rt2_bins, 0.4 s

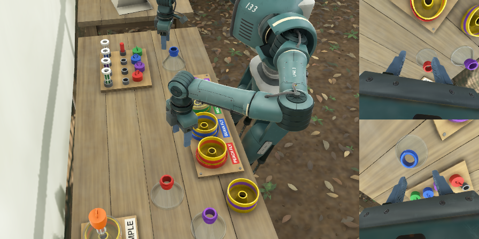R 369 -254 134, 2 -1 -100, 34 94 0, 59. L 403 354 191, 0 0 -100, -35 94 0, 59. Base. Camera 541 1125 1053, -12 -69 -71, -99 17 0

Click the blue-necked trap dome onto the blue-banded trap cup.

0 103 125 117 128 128 128 119 140 161 119 128 128 128 119 128 128 128
